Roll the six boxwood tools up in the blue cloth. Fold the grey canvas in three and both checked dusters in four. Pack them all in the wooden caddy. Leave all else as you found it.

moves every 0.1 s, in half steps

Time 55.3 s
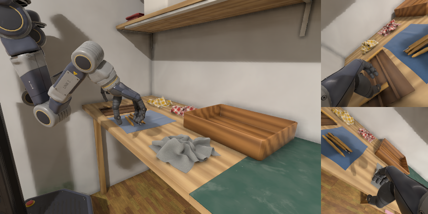C515 R476551392500600500581500559044t515518624i521576625m504576625r488577622l472579609e405548401 L425560507508600496414505449024t515473624i524434626m506433625r490460566l479461560e335550474

L456518545496498505500
L463532540496498505500
L473540529496498505500
L485538517496498503500
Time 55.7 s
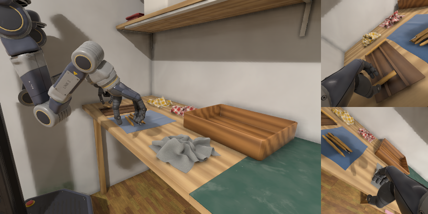C515 R476551392500600500581500559044t515518624i521576625m504576625r488577622l472579609e405548401 L418567514504600493415500448025t515473625i524434626m506433625r490460566l479461560e332549470

L492532507
L496528505
L496522503
L497516501
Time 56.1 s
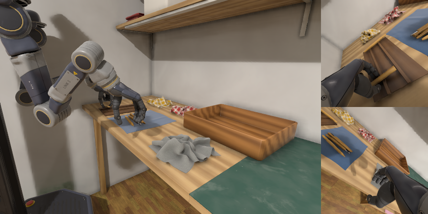C515 R476551392500600500581500559044t515518624i521576625m504576625r488577622l472579609e405548401 L417573515504600492415500448025t515473625i524434626m506433625r490460566l479461560e330548468

L498510499
hold
hold
Lt500494500i500506500m500504501
hold
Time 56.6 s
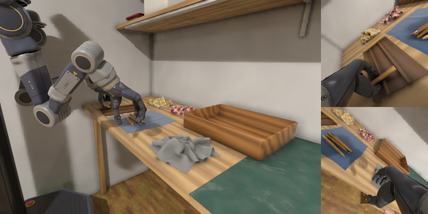C515 R476551392500600500581500559044t515518624i521576625m504576625r488577622l472579609e405548401 L417574515505600493415500448023t515472625i524434626m506434625r490460566l479461560e330548467

Li500507500m500505500
Lt500495500i500507500m500506500
Lt500495500i500507500m500506500
Lt499500500m500505500
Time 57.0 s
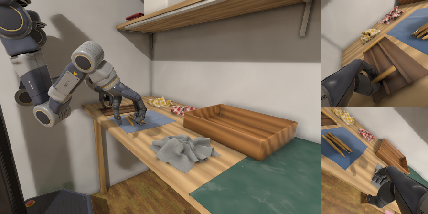C515 R476552392500600500581500559044t515518624i521576625m504576625r488577622l472579609e405548401 L417574515505600493415500448012t515468625i524442626m506439625r490460566l479461560e330548467

Lt500495498i499503498m500501499
Lt501490497i499504498m500502498r500499498l500500498
Lt502485495i499505497m500504497r500500497l501500497
Li499506498m500505498
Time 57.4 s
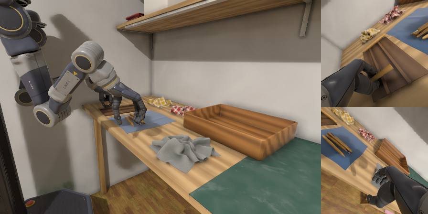C515 R476552392500600500581500559044t515518624i521576625m504576625r488577622l472579609e405548401 L417574515504600493415500448000t516459623i523447624m506443624r490460564l479461558e330548467

Lr500500497l501499497
Lr500500497
Lt501494498m500502500l500500498
Li499505498r500500497l500500498
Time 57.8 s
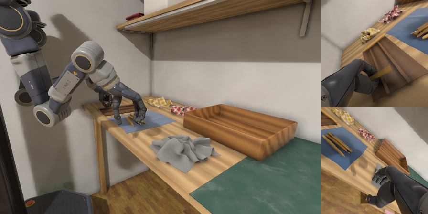C515 R476551392500600500581500559044t515518624i521576625m504576625r488577622l472579609e405548401 L417574515504600493415500448000t516456622i523448624m506447623r491460561l479460555e330548467

Ll500500498
hold
Lt500501500i500499500m500497501r500500501l500500501
Lt500511502i501490501m500489502r499500504
Lt499518502i500484501m500485502r500501504l500501505
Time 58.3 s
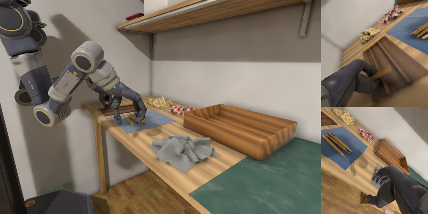C515 R476551392500600500581500559044t515518624i521576625m504576625r488577622l472579609e405548401 L417574515504600493415500448000t516459622i524446625m506444624r491460560l479460554e330548467

Lt499516502m500486502r500500502
Lm500489501r500500502l500501504
Lm500492501r500500502
hold
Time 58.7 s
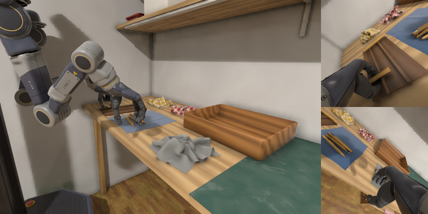C515 R476551392500600500581500559044t515518624i521576625m504576625r488577622l472579609e405548401 L417574515504600493415500448027t515474624i523432625m506432624r490461563l478461559e330548467

Lr500500502
Lr500499501
Lm501497502
Lm501498502r500499501
hold
L499502502
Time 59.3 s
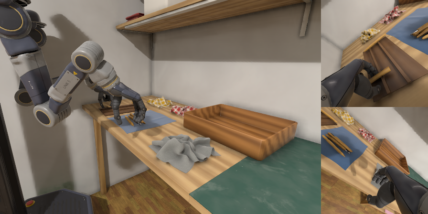C515 R476551392500600500581500559044t515518624i521576625m504576625r488577622l472579609e405548401 L417574515504600493415500448029t515475624i523432625m507430625r490460566l478461559e330548467

L499502506498502499500
L498500513496504498500m500498501
L498498517495504497500m500498502
L498496519495504497500
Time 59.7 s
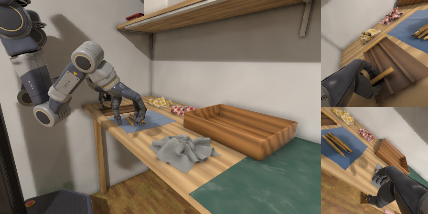C515 R476552392500600500581500558044t515518624i521576625m504576625r488577622l472579609e405548401 L417573518506599490413500450029t515475624i523432625m507430626r490460566l478461559e332549468

L497496516495504497500
L498498513496504498500m499500500
L499498506
hold
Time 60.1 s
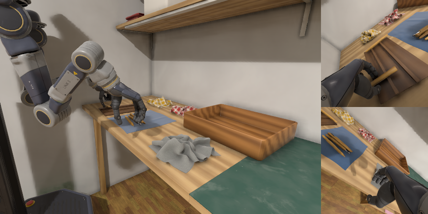C515 R476551392500600500581500559044t515518624i521576625m504576625r488577622l472579609e405548401 L417573520506599488412500452029t515475624i523432625m506430626r490460566l478461559e334549469

Lm500501499
hold
Lt500496500i500505500m500507499
Lm500506500
Lt500496500i500505500m500505500
Lt500496500i500505500m500505500
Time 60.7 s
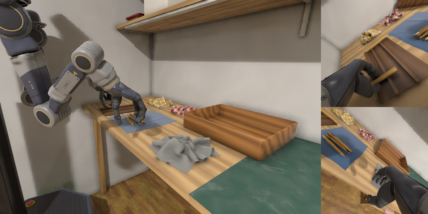C515 R476551392500600500581500559044t515518624i521576625m504576625r488577622l472579609e405548401 L417573520506599488412500452021t515472624i524436625m506436626r490460566l478461559e334549469

Li500505500m500506500
Lt500497500i500505500
Lt500496500i500505500m500506500
Lt501500500i500502500m500501499
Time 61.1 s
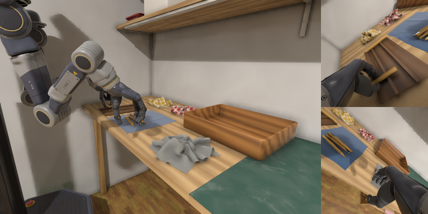C515 R476551392500600500581500559044t515518624i521576625m504576625r488577622l472579609e405548401 L417573520506599488412500452013t515469625i524441626m506442626r490460566l478461559e334549469

Lt501495499i500502499m500503498r500500499
Lt501490497i499503498m500504497r500500497l501499498
Lt501489497i499504498
Lt501489497i499505499m500505499r500500497l501499497
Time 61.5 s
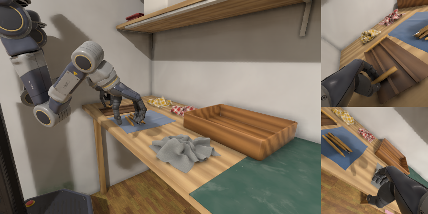C515 R476551392500600500581500559044t515518624i521576625m504576625r488577622l472579609e405548401 L417573520506599488412500452011t515468624i524442625m506442625r490460564l479461558e334549469

Lm500505498r500500497
Lt500490497i499506498l500500498
Lr499500497l500500498
L498498499
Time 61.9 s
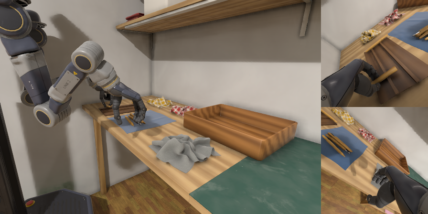C515 R476551392500600500581500559044t515518624i521576625m504576625r488577622l472579609e405548401 L417573520506599488412500452011t515468624i524442625m507443625r491460561l479460556e334549469

L498488499i499504498r500500497l500499498
L498478499502500501500
L499474497i499504499r500499497l500499498
L501470498504500502500
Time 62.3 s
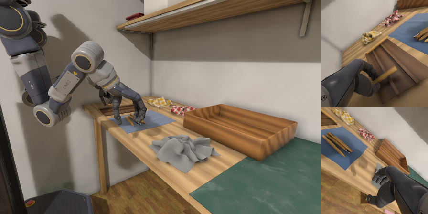C515 R476551392500600500581500559044t515518624i521576625m504576625r488577622l472579609e405548401 L417569520506599489413500452011t515468624i523442625m507442625r490459558l478459553e335549470

L501472498
L501476494502500501500m499505498r500499499l500499498
L509480486504498502500
L521482475
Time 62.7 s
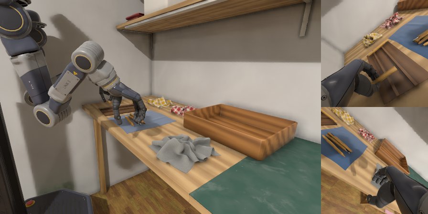C515 R476551392500600500581500559044t515518624i521576625m504576625r488577622l472579609e405548401 L418564518505600491413500451011t515468624i523442626m506442625r490458556l478458551e337550472

L538484458504498500500i500505498r499498499
L551486445504498500500
L562488432504500500500
L567490426504500500500
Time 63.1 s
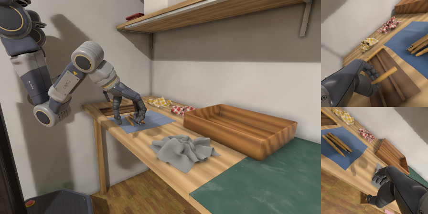C515 R476551392500600500581500558044t515518624i521576625m504576625r488577622l472579609e405548401 L429561507504600495413501450011t515468624i524442625m506442625r489457556l478458550e341550477

L568490424504498500500
L567492426504498500500
L563494430504498497500
L556496436504498497500
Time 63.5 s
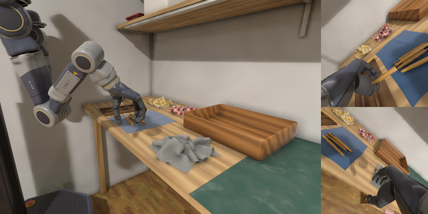C515 R476552392500600500581500558044t515518624i521576625m504576625r488577622l472579609e405548401 L444560491505600498414503449011t515468624i524442625m506442625r489457556l478458550e352550483

L552500439503500499500
L552502439503500499500
L552506439503498499500
L550508438503498499500
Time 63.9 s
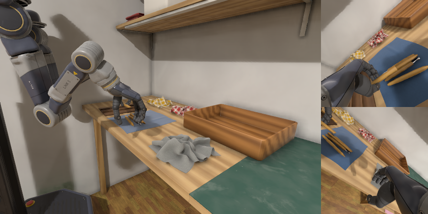C515 R476551392500600500581500558044t515518624i521576625m504576625r488577622l472579609e405548401 L456560477505600501415505448011t515468624i524442625m506442625r489457556l478458550e365547484

L549510440503500499500
L547512445504500497500
L540512450
L531512459
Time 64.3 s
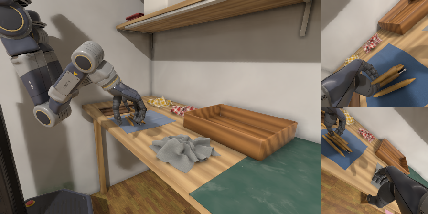C515 R476552392500600500581500558044t515518624i521576625m504576625r488577622l472579609e405548401 L467563465506600503415507448011t515468624i524442625m506442625r489457556l478458550e376544482

L519514474
L511514486
L504516495501500498500
L498518499
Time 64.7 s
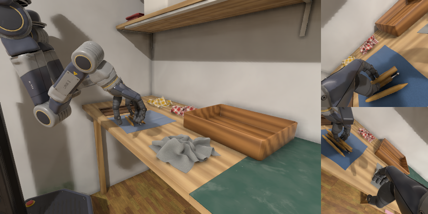C515 R476552392500600500581500559044t515518624i521576625m504576625r488577622l472579609e405548401 L470567461506600504415507448011t515468624i524442625m506442625r489457556l478458550e378542481

L497518501
L497516501
hold
hold
